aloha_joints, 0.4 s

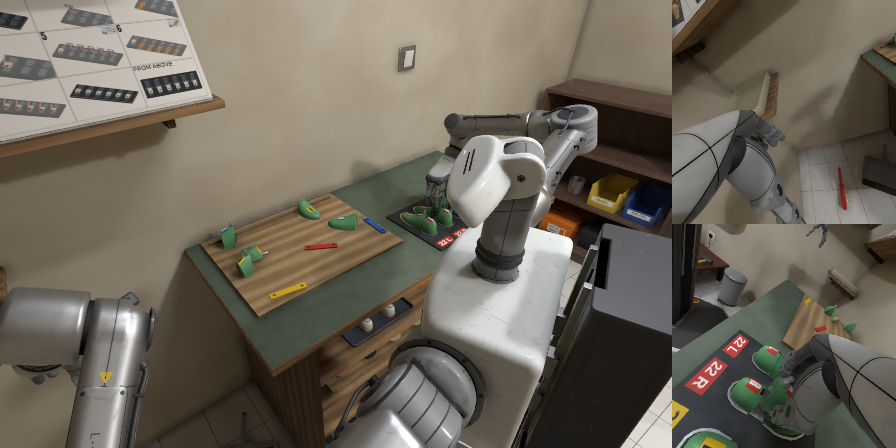R joints 95 123 -111 100 141 -73 -89, 339 -626 80, 0 -1 -100, 36 93 -1, 29, tips 15 27 134, 26 72 135, 7 74 135, -12 46 60. L joints 28 79 8 129 78 -97 44, 520 428 250, 0 0 -100, -100 0 0, 104, tips 9 10 133, 25 -112 135, 7 -113 135, -11 -113 131. Torso joints 588. Base. Camera -2 511 761, 46 -69 -56, -84 -54 -3
[0.487, 1.384, 0.148, 2.254, 1.363, -1.697, 0.772, 1.00, 0.009, 0.010, 0.133, 0.025, -0.112, 0.135, 0.007, -0.113, 0.135, -0.011, -0.113, 0.131, 1.654, 2.144, -1.929, 1.738, 2.468, -1.267, -1.556, 0.28, 0.015, 0.027, 0.134, 0.026, 0.072, 0.135, 0.007, 0.074, 0.135, -0.012, 0.046, 0.060, 0.588, 0.000, 0.000, 0.000]

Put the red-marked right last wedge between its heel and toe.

[0.487, 1.384, 0.149, 2.254, 1.363, -1.697, 0.772, 1.00, 0.009, 0.010, 0.133, 0.025, -0.112, 0.135, 0.007, -0.113, 0.135, -0.011, -0.113, 0.131, 1.630, 2.111, -1.992, 1.727, 2.492, -1.196, -1.619, 0.14, 0.017, 0.051, 0.127, 0.024, 0.060, 0.132, 0.006, 0.062, 0.131, -0.012, 0.046, 0.060, 0.588, 0.000, 0.000, 0.000]
